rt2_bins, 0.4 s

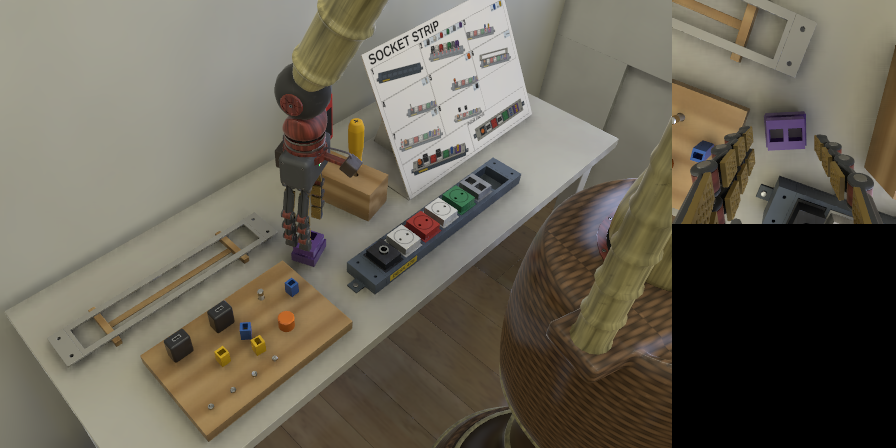R 442 349 83, 1 0 -100, 66 -75 0, 66. Base. Camera -268 649 879, 62 -31 -72, -44 -90 0

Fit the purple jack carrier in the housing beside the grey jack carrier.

0 129 127 110 128 128 128 127 128 128 128
